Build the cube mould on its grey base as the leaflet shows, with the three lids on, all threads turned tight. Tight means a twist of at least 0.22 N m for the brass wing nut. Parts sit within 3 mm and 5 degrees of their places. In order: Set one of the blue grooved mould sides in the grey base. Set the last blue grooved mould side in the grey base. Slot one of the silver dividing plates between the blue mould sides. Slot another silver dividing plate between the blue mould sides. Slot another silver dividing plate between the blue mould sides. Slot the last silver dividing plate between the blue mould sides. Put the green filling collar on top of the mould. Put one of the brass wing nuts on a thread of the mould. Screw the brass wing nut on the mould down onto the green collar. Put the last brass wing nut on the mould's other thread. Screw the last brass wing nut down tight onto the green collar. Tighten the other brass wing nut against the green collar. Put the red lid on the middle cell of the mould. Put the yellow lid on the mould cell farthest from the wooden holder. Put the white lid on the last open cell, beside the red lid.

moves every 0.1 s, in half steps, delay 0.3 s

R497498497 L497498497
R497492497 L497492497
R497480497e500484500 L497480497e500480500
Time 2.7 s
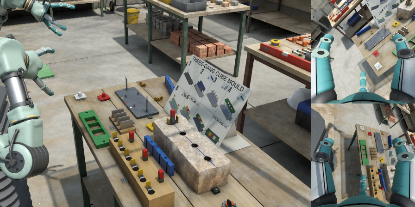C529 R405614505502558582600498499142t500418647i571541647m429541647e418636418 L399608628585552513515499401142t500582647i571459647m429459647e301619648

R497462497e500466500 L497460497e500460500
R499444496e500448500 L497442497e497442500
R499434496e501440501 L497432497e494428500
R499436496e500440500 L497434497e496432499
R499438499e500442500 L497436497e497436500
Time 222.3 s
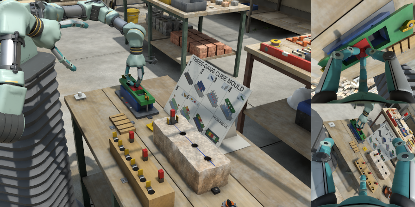C529 R431592510538558572589498454142t500418647i571541647m429541647e404614426 L478680623498599487542489410020t500517646i516491646m484491646e425603672

L517454445510504479500
L526470411518510464500
L538484383522516451500
L542500362519522454500
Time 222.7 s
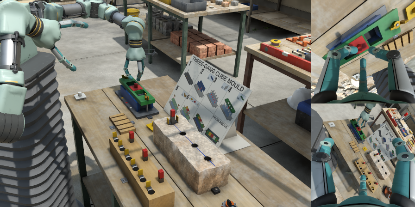C529 R431592510538558572589498454142t500418647i571541647m429541647e404614426 L479671620501599489541489410032t500524646i520488646m480488646e425600672

L548512354512528466500
L550524352505532485500
L552534358497534500500
L549544367490534515500
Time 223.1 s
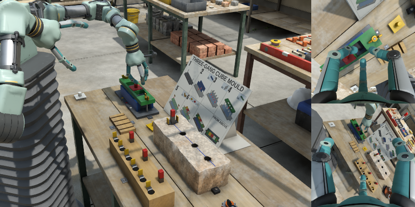C529 R431592510538558572589498454142t500418647i571541647m429541647e404614426 L486669602525597498530491405032t500524646i520488646m480488647e434601665

L546552378484530524500
L537558400483522525500
L528562423487514521500
L515560455
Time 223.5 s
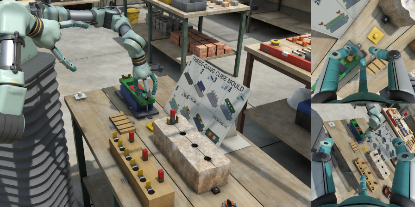C529 R431592509538558572589498454142t500418647i571541647m429541647e404614426 L495675578523597492511489401032t500524646i520488646m480488647e448606647

L506554477
L500536494
L497518500
L499504501
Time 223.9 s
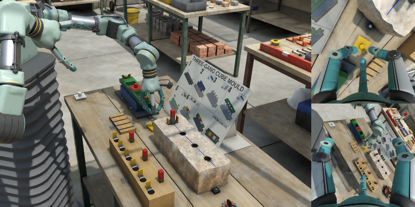C529 R431592509538558572589498454142t500418647i571541647m429541647e404614426 L500686565510598484505484401032t500524646i520488646m480488647e454613632

hold
hold
hold
hold
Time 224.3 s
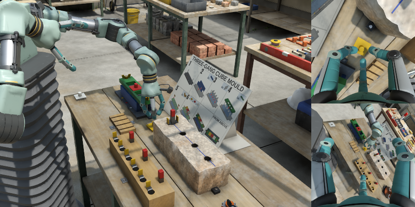C529 R431592509538558572589498454142t500418647i571541647m429541647e404614426 L500690565511598484505483402032t500524646i520488646m480488647e454616631

hold
hold
L497496503
hold
hold
L499498501
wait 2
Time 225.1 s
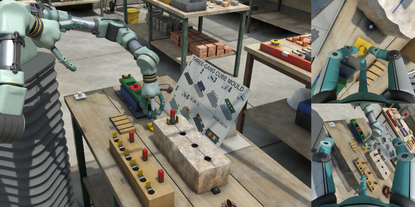C529 R431592509538558572589498454142t500418647i571541647m429541647e404614426 L500690565511598484505483402032t500524646i520488646m480488647e454616631

L497506500499502501500
L497516500
L497526500
L499532501500502500500
L499534501
L497532500
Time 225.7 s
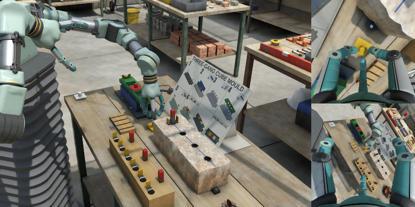C529 R431592509538558572589498454142t500418647i571541647m429541647e404614426 L500692565510598483504483402032t500524646i520488646m480488647e454617631

L497526500
L497520500
hold
L497504500
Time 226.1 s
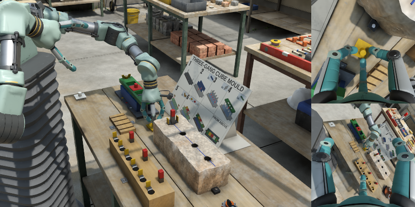C529 R431592509538558572589498454142t500418647i571541647m429541647e404614426 L500698565510598483504483402032t500524646i520488646m480488647e453620629

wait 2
Lt500496500i496502500m504503500
hold
Lt500496500i496502500m504503500
Lt500496500i496503500m504502500
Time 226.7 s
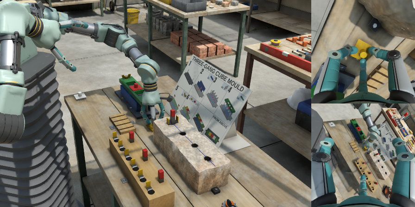C529 R431592509538558572589498454142t500418647i571541647m429541647e404614426 L500700565510598483503483402032t500524646i520488646m480488647e453622629

Lt500496500i496503500m504502500
Lt500496500i496503500m505502500
Lt500496500i496502500m505502500
Lt500501500i499500500m501501500
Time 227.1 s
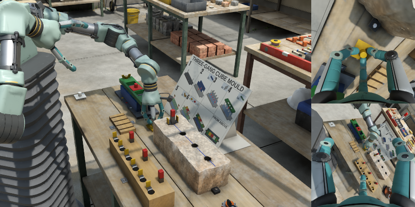C529 R431592509538558572589498454142t500418647i571541647m429541647e404614426 L500700565510598483504483402022t500519646i516490646m484491647e453622629

Lt500495498i493504496m507505496
Lt500489494i486508491m514509490
Lt500485492i481511488m519511487
Li483510489m518510489
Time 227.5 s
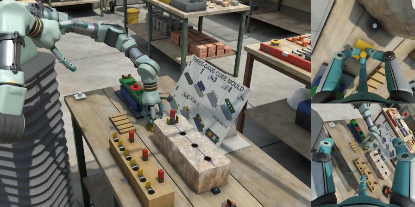C529 R431592509538558572589498454142t500418647i571541647m429541647e404614426 L500700565510598483504483402016t500516647i514492647m487492648e453622629

L497486500
L497468500
L499440501
L497414503
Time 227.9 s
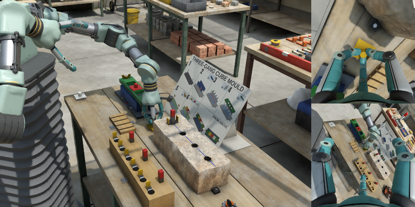C529 R431592509538558572589498454142t500418647i571541647m429541647e404614426 L500700565510598483504483402013t500515646i512493646m488493646e453622629

L491396517503500494500
L481390535507500487500
L469396563512500478500
L457404591518500472500
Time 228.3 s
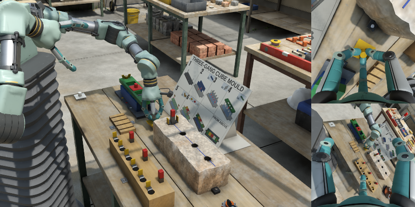C529 R431592509538558572589498454142t500418647i571541647m429541647e404614426 L500692565510598483504483402013t500515645i512493646m488493646e454618631

L448418616520502472500
L442432630522504479500
L439450639520506489500
L439462645517506498500
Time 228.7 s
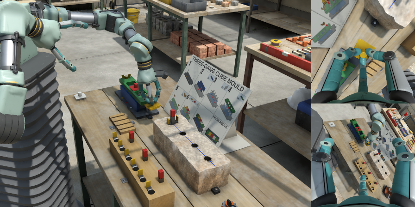C529 R431592509538558572589498454142t500418647i571541647m429541647e404614426 L497675574520597489502488401013t500515645i512493646m488493646e451606642

L439476647510508507500
L441486649501508518500
L442498645490508527500
L445508639482508531500
